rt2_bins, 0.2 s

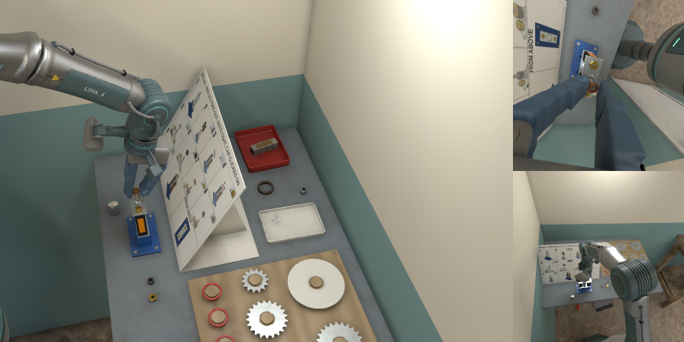R 418 316 174, -23 -9 -97, -89 -38 25, 17. Base. Camera 767 -478 1145, -6 68 -73, 99 13 4

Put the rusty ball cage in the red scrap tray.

0 124 126 142 128 128 128 216 128 128 128
